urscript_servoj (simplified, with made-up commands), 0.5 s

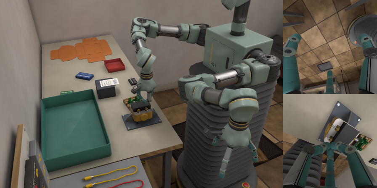R joints 104 22 -106 102 -109 96 -35, 487 -74 145, -1 -7 -100, -13 -99 7, 0, tips 0 -8 146, 7 5 146, -6 5 145. L joints 88 -9 69 105 31 142 119, 425 459 217, 0 0 -100, 0 -100 0, 142, tips 0 82 147, 71 -41 147, -71 -41 147. Torso joints 341. Base. Camera 942 894 903, -34 -76 -55, -90 43 -4
right: servoj([1.8173, 0.3842, -1.8511, 1.7737, -1.9070, 1.6795, -0.6132])
right: rq_move(255)
right: set_thumb([0.000, -0.008, 0.146])
right: set_index([0.007, 0.005, 0.146])
right: set_middle([-0.006, 0.005, 0.145])
left: servoj([1.5385, -0.1601, 1.2045, 1.8289, 0.5477, 2.4860, 2.0693])
left: rq_move(0)
left: set_thumb([0.000, 0.082, 0.147])
left: set_index([0.071, -0.041, 0.147])
left: set_middle([-0.071, -0.041, 0.147])
set_torso([0.341])
set_base([0.000, 0.000, 0.0000])

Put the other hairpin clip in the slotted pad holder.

right: servoj([1.8376, 0.5737, -1.8806, 1.8849, -1.9211, 1.6390, -0.7233])
right: set_thumb([0.000, 0.006, 0.139])
right: set_index([-0.008, -0.007, 0.135])
right: set_middle([0.004, -0.006, 0.138])
left: servoj([1.5391, -0.1616, 1.2040, 1.8310, 0.5470, 2.4855, 2.0689])
set_base([0.000, 0.000, -0.0003])
